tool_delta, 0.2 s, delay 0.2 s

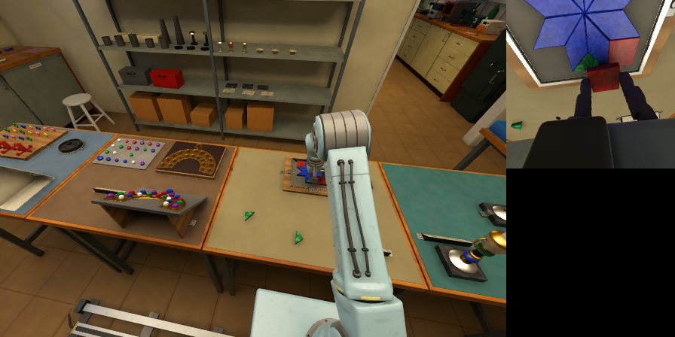R 261 639 581, 10 99 -2, 99 -10 -2, 38. Base. Camera 703, 0 71 71, 100 0 0

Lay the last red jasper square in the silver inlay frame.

R529440498496499514462 B500500500
